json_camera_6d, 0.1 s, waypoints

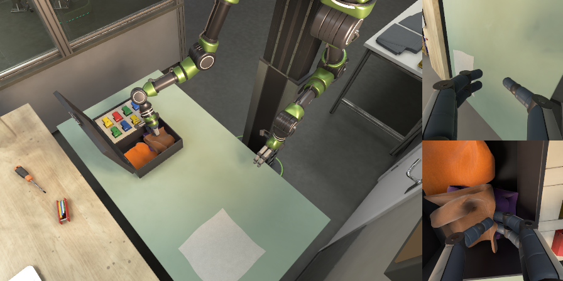R -296 -38 1441, -4 54 84, -65 -65 39, 0, tips 0 -7 144, 12 7 145, -12 8 145. L 224 97 1273, -51 78 35, 52 -4 85, 35, tips 0 27 146, 12 -26 147, -12 -25 147. Base. Camera 2084, 3 -55 -83
{"right": {"position": [-0.296, -0.038, 1.441], "rotation": [-0.759, 0.528, -0.381, -0.650, -0.654, 0.388], "gripper": 0.000, "thumb": [0.000, -0.007, 0.144], "index": [0.012, 0.007, 0.145], "middle": [-0.012, 0.008, 0.145]}, "left": {"position": [0.224, 0.097, 1.273], "rotation": [-0.681, -0.621, 0.388, 0.523, -0.041, 0.852], "gripper": 0.035, "thumb": [0.000, 0.027, 0.146], "index": [0.012, -0.026, 0.147], "middle": [-0.012, -0.025, 0.147]}, "base": [0.000, 0.000, 0.000]}

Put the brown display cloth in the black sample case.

{"right": {"position": [-0.297, -0.038, 1.442], "rotation": [-0.759, 0.528, -0.382, -0.645, -0.691, 0.326], "gripper": 0.000, "thumb": [0.000, -0.006, 0.143], "index": [0.012, 0.007, 0.145], "middle": [-0.012, 0.007, 0.146]}, "left": {"position": [0.224, 0.098, 1.273], "rotation": [-0.678, -0.629, 0.381, 0.516, -0.038, 0.856], "gripper": 0.035, "thumb": [0.000, 0.027, 0.145], "index": [0.012, -0.025, 0.147], "middle": [-0.012, -0.025, 0.147]}, "base": [0.000, 0.000, 0.000]}
